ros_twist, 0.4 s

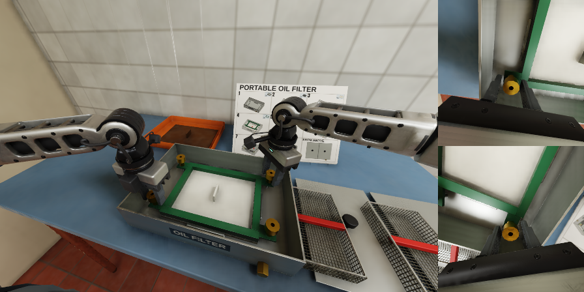R 474 -20 63, 0 0 -100, 78 63 0, 42. L 292 272 63, 0 0 -100, 0 -100 0, 39. Base. Head 19 36. Camera 123 29 403, 77 26 -58, 32 -95 0

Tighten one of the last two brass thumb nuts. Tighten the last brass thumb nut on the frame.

right_twist: {linear: {x: 0.000, y: 0.001, z: 0.001}, angular: {x: -0.01, y: 0.00, z: 2.17}}
right_gripper: {position: 0.039}
left_twist: {linear: {x: 0.001, y: -0.001, z: 0.001}, angular: {x: 0.01, y: 0.00, z: 2.08}}
left_gripper: {position: 0.039}
cmd_vel: {linear: {x: 0.000, y: 0.000}, angular: {z: 0.000}}
head: {pan: 0.00, tilt: 0.00}
